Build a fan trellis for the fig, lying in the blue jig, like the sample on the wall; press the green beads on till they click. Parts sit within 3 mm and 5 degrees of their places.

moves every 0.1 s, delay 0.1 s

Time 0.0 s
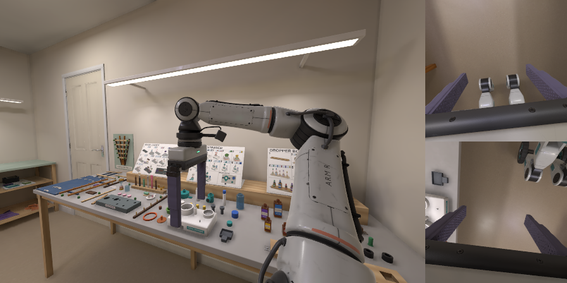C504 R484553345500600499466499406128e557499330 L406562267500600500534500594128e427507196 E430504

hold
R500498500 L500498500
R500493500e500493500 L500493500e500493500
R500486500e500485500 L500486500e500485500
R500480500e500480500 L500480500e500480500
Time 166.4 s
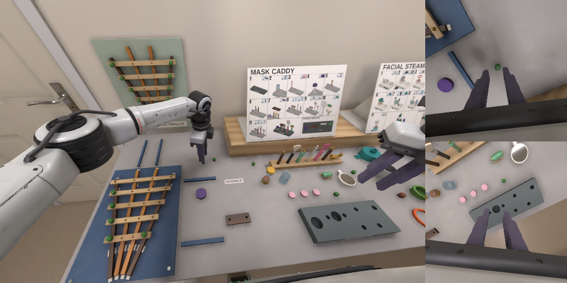C545 R607589300500600500586500449030e638531232 L489625351500600499522501598030e441545296 E493545

hold
hold
L499510502
L499519503
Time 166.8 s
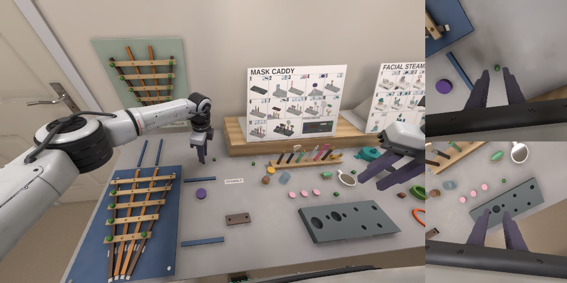C545 R607589300500600500586500449030e638531232 L489628352500600500522500598030e441546296 E493545

L500522502
L500519501
L499512500
hold
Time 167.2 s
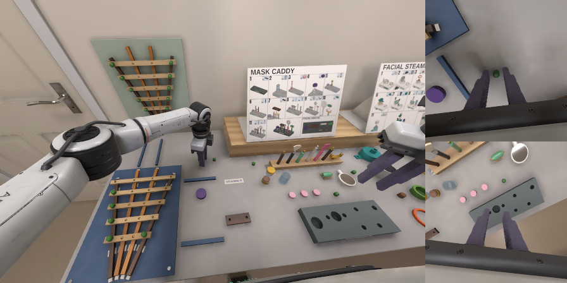C545 R607589300500600500586500449030e638531232 L489634352500600500522500598030e443551295 E493545

L500500500
L501500500500500500470
L500500500
hold
hold
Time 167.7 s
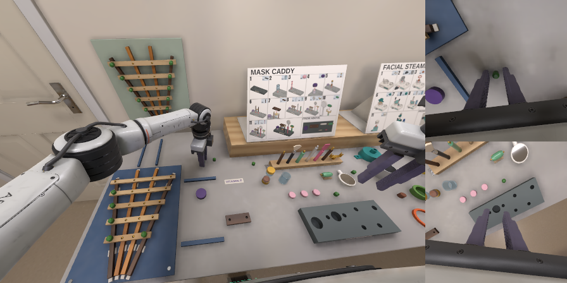C545 R607589300500600500586500449030e638531232 L489634352500600500522500598018e443551295 E493545

hold
hold
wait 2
L500489500
L499476499
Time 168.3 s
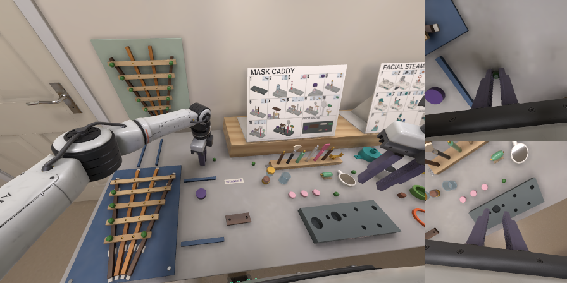C545 R607589300500600500586500449030e638531232 L489634352500600500522500598014e443550295 E493545

L489463497
L477457493
L459465487
L445480482
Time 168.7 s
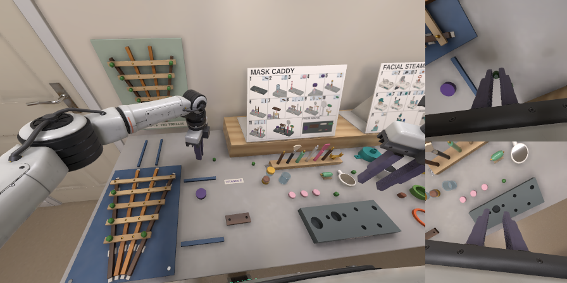C545 R607589300500600500586500449030e638531232 L482618350500600501522499598014e427540295 E493545

L438491480
L436497479
L436500479499500500500
L436501479e450494470
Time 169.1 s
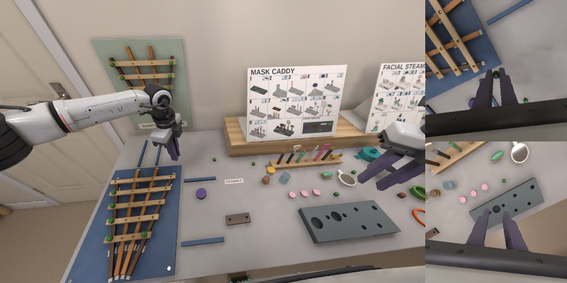C545 R607589300500600500586500449030e638531232 L455614341500600501522499598014e401538285 E493545

L436501479
L436501480
L436502480
L438503479
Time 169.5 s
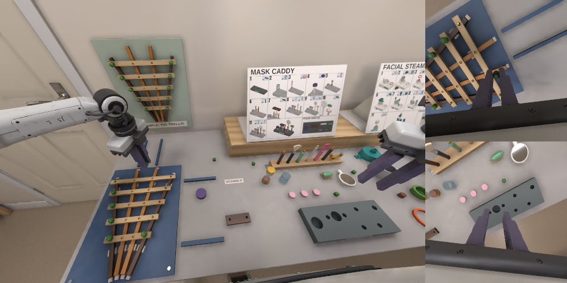C545 R607589300500600500586500449030e638531232 L424614331500600501522499598014e382537269 E493545

L442508481
L449515484
L468520490
L487521496
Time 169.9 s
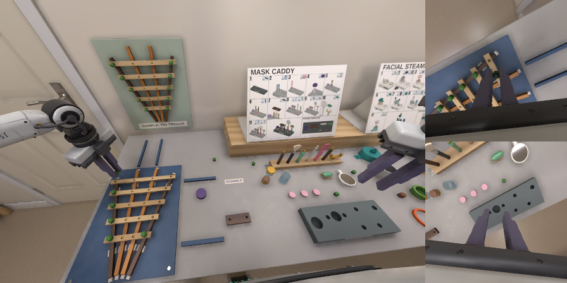C545 R608589300500600500586500449030e638531232 L403620324501600500522500598014e373539256 E493545

L498513499
hold
L500500500
hold
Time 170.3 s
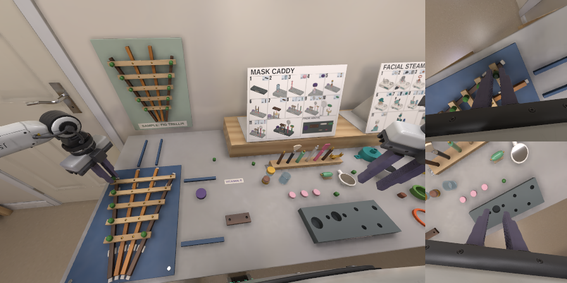C545 R607589300500600500586500449030e638531232 L403624324500600500522500598014e373540256 E493545

hold
L500502500
L500503499
L500504499
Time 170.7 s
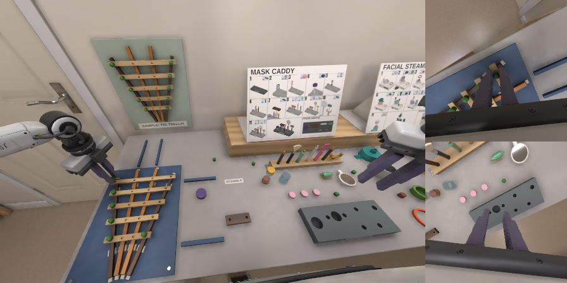C545 R607589300500600500586500449030e638531232 L402624324500600500522500598014e373540256 E493545

L499503500
L499504500
L500504500
L500505500
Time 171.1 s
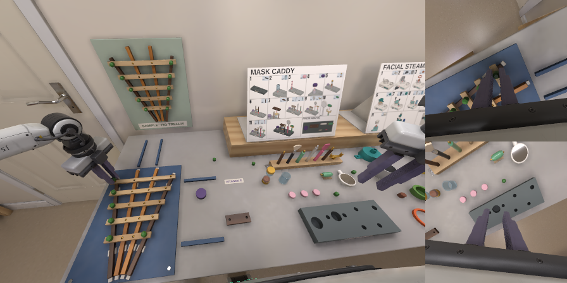C545 R607589300500600500586500449030e638531232 L402626324500600500522500598014e373541256 E493545

L500505500
hold
hold
hold
L500503500
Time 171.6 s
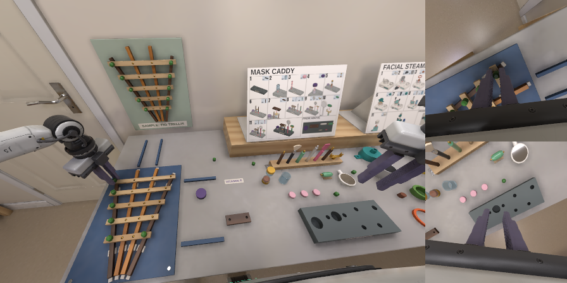C545 R607589300500600500586500449030e638531232 L402627324500600500522500598014e374541257 E493545

L500505500
L500506500
L500508500
hold
hold
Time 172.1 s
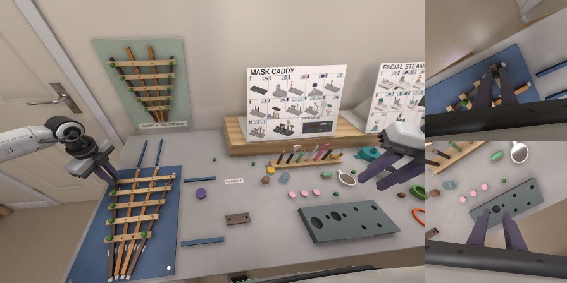C545 R607589301500600500586500449030e638531232 L402628324500600500522500598014e373542257 E493545

hold
L500504499
L500501499
L500499500
L500497500
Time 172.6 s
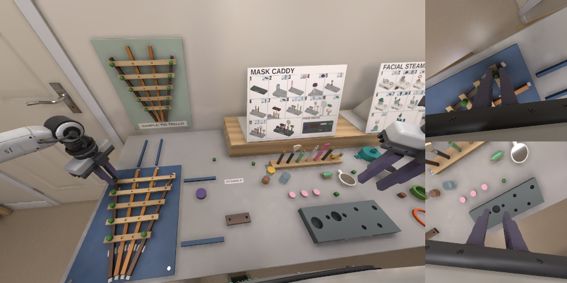C545 R607589300500600500586500449030e638531232 L402627324500600500522500598014e374542256 E493545

hold
hold
hold
L500501500
L500503500500500500516
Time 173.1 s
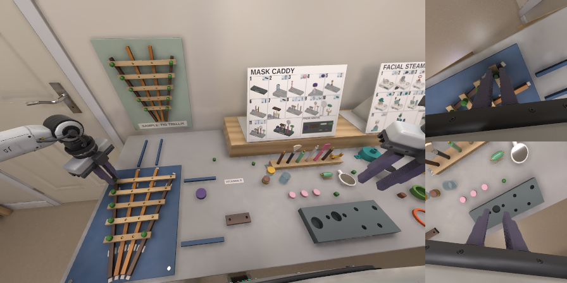C545 R607589300500600500586500449030e638531232 L402627324500600500522500598014e374542256 E493545

hold
hold
hold
hold
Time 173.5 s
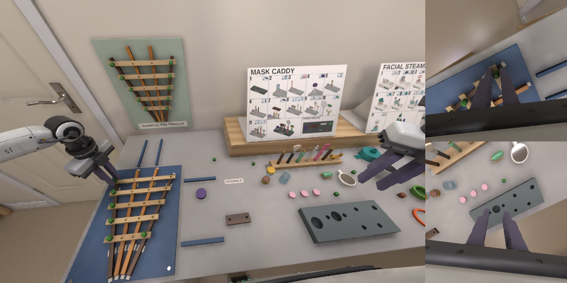C545 R607589300500600500586500449030e638531232 L402627324500600500522500598030e374542257 E493545

hold
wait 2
L500489500
L502478500e499488500
L514472504
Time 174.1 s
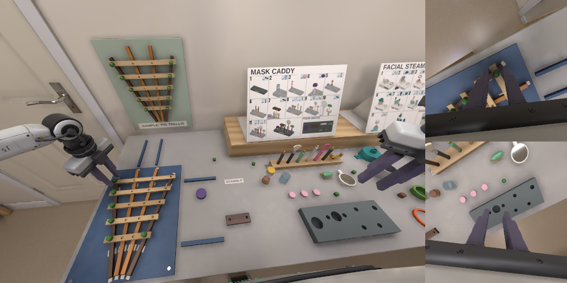C545 R607589300500600500586500449030e638531232 L403623324500600500522500598030e373539256 E493545

L529473509499499499500
L542482514499497498500
L548491516500496498500
L551497516500496498500
